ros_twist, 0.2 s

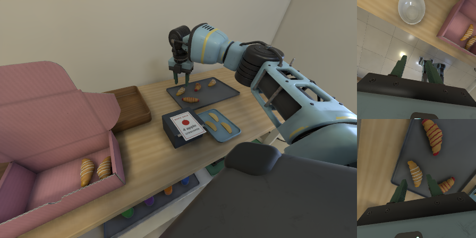R 659 -455 69, 7 -13 -99, -91 -42 -1, 50. L 364 314 233, 13 1 -99, 0 -100 -1, 50. Base. Head -41 43. Camera 215 -53 364, 55 -47 -68, -65 -76 0

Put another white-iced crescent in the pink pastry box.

right_twist: {linear: {x: 0.011, y: -0.021, z: -0.162}, angular: {x: -0.02, y: 0.01, z: 0.02}}
right_gripper: {position: 0.050}
left_twist: {linear: {x: 0.000, y: 0.000, z: 0.000}, angular: {x: 0.00, y: 0.00, z: 0.00}}
left_gripper: {position: 0.050}
cmd_vel: {linear: {x: 0.000, y: 0.000}, angular: {z: 0.00}}
head: {pan: 0.00, tilt: 0.00}
